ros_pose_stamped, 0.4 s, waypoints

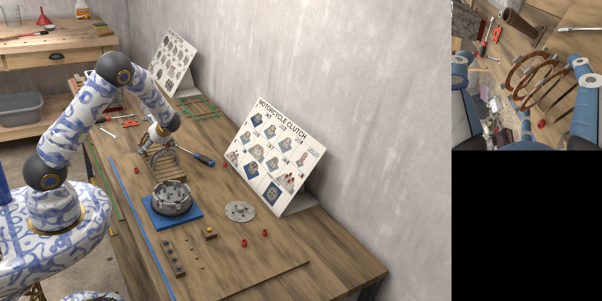R 503 250 106, 9 71 -70, -7 -69 -72, 142, tips 0 -94 139, 70 38 146, -70 39 146. Base. Camera -36 -923 919, 51 66 -56, 82 -57 7
pose: {position: {x: 0.5032, y: 0.2505, z: 0.1057}, orientation: {x: -0.920, y: 0.050, z: -0.027, w: 0.388}}
gripper: {position: 0.1421}
thumb: {thumb_x: 0.0000, thumb_y: -0.0939, thumb_z: 0.1393}
index: {index_x: 0.0696, index_y: 0.0384, index_z: 0.1462}
middle: {middle_x: -0.0697, middle_y: 0.0386, middle_z: 0.1460}
base: {forward: 0.0000, left: 0.0000, turn_left: 0.000}

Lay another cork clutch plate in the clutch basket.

pose: {position: {x: 0.5034, y: 0.2505, z: 0.1244}, orientation: {x: -0.920, y: 0.050, z: -0.026, w: 0.388}}
gripper: {position: 0.1377}
thumb: {thumb_x: 0.0000, thumb_y: -0.0941, thumb_z: 0.1392}
index: {index_x: 0.0610, index_y: 0.0362, index_z: 0.1491}
middle: {middle_x: -0.0617, middle_y: 0.0366, middle_z: 0.1490}
base: {forward: -0.0001, left: 0.0000, turn_left: 0.000}
